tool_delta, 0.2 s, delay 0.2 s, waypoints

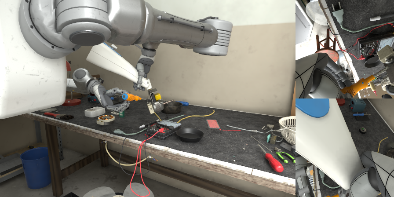R -42 167 979, -10 90 -43, -25 40 88, 3, tips 18 43 130, 25 66 133, 6 59 131, -11 66 129. L -86 201 909, 94 -16 -29, -8 -96 27, 16, tips 16 -33 134, 25 -62 136, 8 -67 135, -10 -66 131. Camera 389, 0 22 98, 100 1 0

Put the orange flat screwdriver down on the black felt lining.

R500499497501497497497t492524490i499490498m501498499r500493497 L506501485506483501485t493462484i497515494m498516493r500506498
